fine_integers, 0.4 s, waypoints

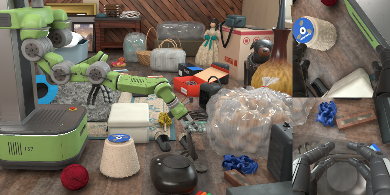R 816 -255 296, 57 10 -81, 17 -98 0, 21, tips 18 -19 147, 18 19 146, -18 21 147, -18 -20 147. L 317 56 323, 1 -44 -90, -78 56 -28, 126, tips 18 74 147, 18 -74 147, -18 -74 147, -18 74 147. Camera 664 -1821 931, -4 95 -30, 100 4 0
81637,-25475,29592,-29307,-2559,-9413,2131,1842,-1874,14687,1842,1857,14648,-1842,2056,14719,-1842,-2046,14714,31739,5622,32288,12491,-26013,6100,12610,1842,7397,14659,1842,-7407,14654,-1842,-7407,14654,-1842,7403,14656

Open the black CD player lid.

81780,-25484,29446,-29287,-2568,-9460,2803,1842,-2424,14687,1842,2407,14648,-1842,1098,14266,-1842,-998,14264,31743,5613,32280,12490,-26016,6108,12610,1842,7402,14656,1842,-7410,14652,-1842,-7410,14652,-1842,7410,14652
